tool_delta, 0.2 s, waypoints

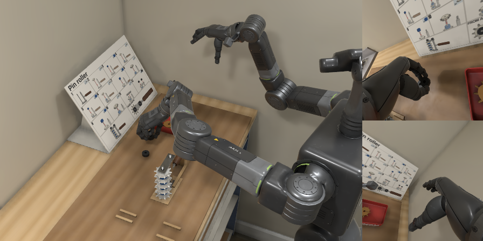R 99 769 1324, -30 92 24, -72 -38 57, 96, tips 15 -12 123, 21 106 124, 4 106 125, -13 107 122, -28 104 102. L -102 1030 1146, 0 100 0, 99 0 12, 19, tips 15 -29 124, 24 -63 126, 7 -62 125, -10 -40 61, -21 -40 55. Base. Camera 1100, 1 64 77, 100 -1 0

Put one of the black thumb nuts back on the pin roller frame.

R500500500500500500500t500500500i500500500r500500500 L498500445499500496485t502482495i498510497m499507497r500500498l500500498 B500500500
